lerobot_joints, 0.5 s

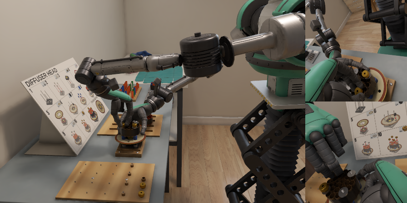R joints 42 25 -67 84 31 -16 85, 528 95 878, 1 86 -51, 100 -1 1, 44, tips 18 6 125, 16 87 126, 6 44 72, -10 41 64, -21 39 58. L joints 83 17 -88 34 119 -96 -114, 548 135 931, 0 1 -100, 65 76 0, 7, tips 16 -36 124, 23 -57 125, 6 -59 124, -10 -40 61, -21 -40 55. Torso joints 313. Base. Camera 372 929 1296, 9 -94 -34, -100 -8 -2
{"right_j1.pos": 42.2, "right_j2.pos": 25.4, "right_j3.pos": -67.1, "right_j4.pos": 84.5, "right_j5.pos": 31.2, "right_j6.pos": -16.3, "right_j7.pos": 85.2, "right_grip.pos": 46, "right_thumb_x.pos": 18.4, "right_thumb_y.pos": 6.4, "right_thumb_z.pos": 124.9, "right_index_x.pos": 16.3, "right_index_y.pos": 87.2, "right_index_z.pos": 125.8, "right_middle_x.pos": 6.2, "right_middle_y.pos": 43.6, "right_middle_z.pos": 72.1, "right_ring_x.pos": -9.6, "right_ring_y.pos": 40.9, "right_ring_z.pos": 63.8, "right_little_x.pos": -21.2, "right_little_y.pos": 39.3, "right_little_z.pos": 58.3, "left_j1.pos": 82.5, "left_j2.pos": 16.6, "left_j3.pos": -87.9, "left_j4.pos": 34.3, "left_j5.pos": 118.6, "left_j6.pos": -95.8, "left_j7.pos": -113.7, "left_grip.pos": 8, "left_thumb_x.pos": 16.0, "left_thumb_y.pos": -35.5, "left_thumb_z.pos": 123.7, "left_index_x.pos": 23.2, "left_index_y.pos": -56.8, "left_index_z.pos": 124.7, "left_middle_x.pos": 6.2, "left_middle_y.pos": -59.0, "left_middle_z.pos": 124.3, "left_ring_x.pos": -9.9, "left_ring_y.pos": -40.2, "left_ring_z.pos": 60.6, "left_little_x.pos": -21.1, "left_little_y.pos": -39.7, "left_little_z.pos": 54.5, "t1.pos": 312.7, "forward.pos": 0.0, "left.pos": 0.0, "turn_left.pos": 0.0}

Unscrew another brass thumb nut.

{"right_j1.pos": 42.4, "right_j2.pos": 25.4, "right_j3.pos": -67.4, "right_j4.pos": 84.3, "right_j5.pos": 31.4, "right_j6.pos": -16.5, "right_j7.pos": 85.1, "right_grip.pos": 46, "right_thumb_x.pos": 15.0, "right_thumb_y.pos": 6.6, "right_thumb_z.pos": 124.8, "right_index_x.pos": 15.2, "right_index_y.pos": 87.4, "right_index_z.pos": 125.7, "right_middle_x.pos": 6.2, "right_middle_y.pos": 43.6, "right_middle_z.pos": 72.2, "right_ring_x.pos": -9.6, "right_ring_y.pos": 41.0, "right_ring_z.pos": 63.1, "right_little_x.pos": -20.8, "right_little_y.pos": 39.3, "right_little_z.pos": 58.0, "left_j1.pos": 82.9, "left_j2.pos": 42.8, "left_j3.pos": -91.8, "left_j4.pos": 76.5, "left_j5.pos": 114.0, "left_j6.pos": -54.5, "left_j7.pos": -54.0, "left_grip.pos": 0, "left_thumb_x.pos": 15.9, "left_thumb_y.pos": -43.5, "left_thumb_z.pos": 121.7, "left_index_x.pos": 23.2, "left_index_y.pos": -54.8, "left_index_z.pos": 123.7, "left_middle_x.pos": 6.2, "left_middle_y.pos": -56.1, "left_middle_z.pos": 123.4, "left_ring_x.pos": -9.8, "left_ring_y.pos": -41.9, "left_ring_z.pos": 56.0, "left_little_x.pos": -21.2, "left_little_y.pos": -40.8, "left_little_z.pos": 51.9, "t1.pos": 311.3, "forward.pos": 0.0, "left.pos": -0.1, "turn_left.pos": 0.0}
